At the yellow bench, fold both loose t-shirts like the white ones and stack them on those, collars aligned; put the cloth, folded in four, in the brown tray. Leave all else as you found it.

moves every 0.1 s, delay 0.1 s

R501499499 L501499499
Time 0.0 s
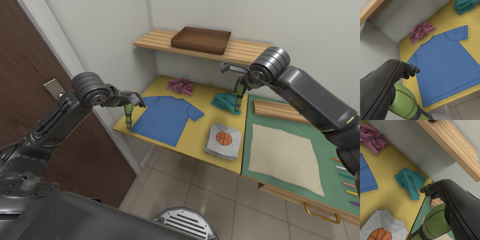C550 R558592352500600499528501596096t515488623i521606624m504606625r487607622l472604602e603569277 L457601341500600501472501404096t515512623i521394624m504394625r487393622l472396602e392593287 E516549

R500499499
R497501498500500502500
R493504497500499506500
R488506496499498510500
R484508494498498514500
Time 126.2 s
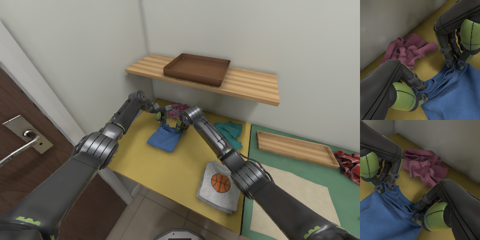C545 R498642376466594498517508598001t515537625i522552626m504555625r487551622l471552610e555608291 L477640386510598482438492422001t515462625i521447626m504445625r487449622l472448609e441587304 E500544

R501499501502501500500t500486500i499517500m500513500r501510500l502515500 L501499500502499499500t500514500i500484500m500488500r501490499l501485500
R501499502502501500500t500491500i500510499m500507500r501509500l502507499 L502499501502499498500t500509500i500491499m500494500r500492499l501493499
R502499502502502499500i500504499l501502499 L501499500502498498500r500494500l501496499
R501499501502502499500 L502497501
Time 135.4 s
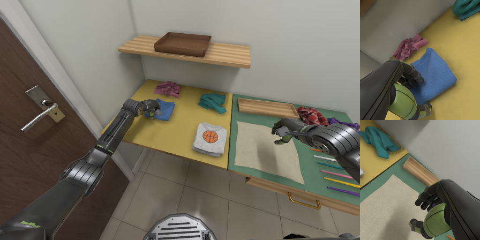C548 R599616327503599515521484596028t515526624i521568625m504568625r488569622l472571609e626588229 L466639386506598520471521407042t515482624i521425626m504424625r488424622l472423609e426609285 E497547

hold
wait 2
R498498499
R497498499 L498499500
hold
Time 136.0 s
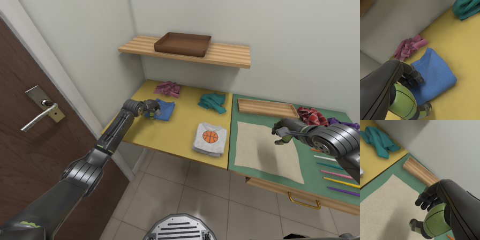C548 R599616327503599515521484596028t515526624i521568625m504568625r488569622l472571609e626588229 L466639387506598520471521407042t515482624i521425626m504424625r488424622l472423609e426608285 E497547

hold
hold
L500502500
L500504501
L501505501
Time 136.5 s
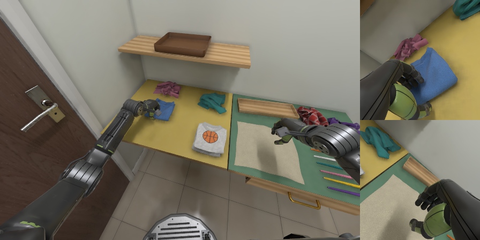C548 R598616327503599515521484596028t515526624i521568625m504568625r488569622l472571609e626588229 L466640387506598520471521407042t515482624i521425626m504424625r488424622l472423609e426608285 E497547

L501505501
L501506501
L501505501
L500502500
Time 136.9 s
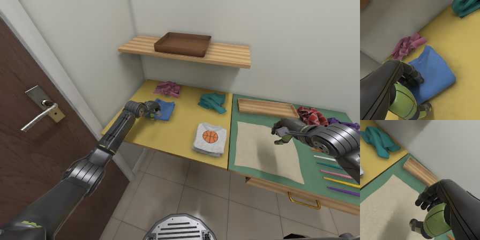C548 R598616327503599515521484596028t515526624i521568625m504568625r488569622l472571609e626588229 L467643388506598520471521407042t515482624i521425626m504424625r488424622l472423609e427609285 E497547

hold
L499499499
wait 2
L500501499
L500502499
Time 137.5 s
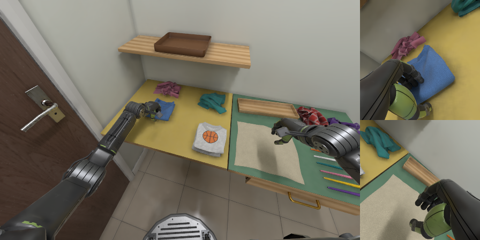C548 R598616327503599515521484596028t515526624i521568625m504568625r488569622l472571609e626588229 L467643388506598520471521407042t515482624i521425626m504424625r488424622l472423609e428609285 E497547

L499502499
hold
hold
hold
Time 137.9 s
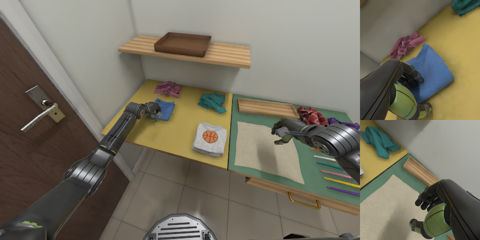C548 R598616327503599515521484596028t515526624i521568625m504568625r488569622l472571609e626588229 L467645388506598520471521407042t515482624i521425626m504424625r488424622l472423609e428609285 E497547

hold
L499500499
hold
hold
hold
hold
L499501500
hold
L500501499t499500501
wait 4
L499502500t500494500i500506500m500505500r500505500l500506500
L500502501
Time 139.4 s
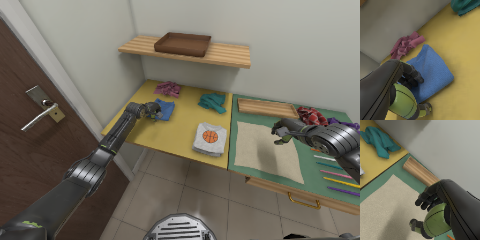C548 R598616327503599515521484596028t515526624i521568625m504568625r488569622l472571609e626588230 L467644388506598520471521407042t515482625i521425626m504424625r488424622l472423609e428609286 E497547

L500502502t500493499i500506500r500505500l500506500
L500502502t500494499i500506499m500505500r500505500l500505500
L500501502t500495500i500506500r500505500l500505500
L500501502i500505500m500505500r500505500l500505500
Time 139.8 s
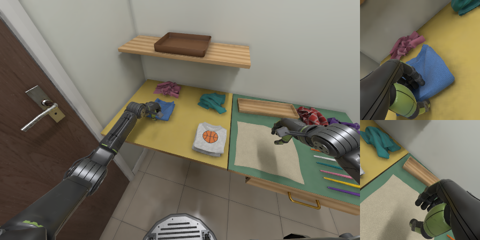C548 R598616327503599515521484596028t515526624i521568625m504568625r488569622l472571609e626588229 L467645389506598520471521407027t515474624i521433625m504431625r488431622l472431609e429608286 E497547

L500501501t500496500i500505500m500505500r500505500l500505500
L500501501t500495500i500506500m500505500r500505500l500505500
L500501501t500495500i500506500m500505500r500505500l500505500
L500501501t500495500i500506500m500505500r500505500l500505500
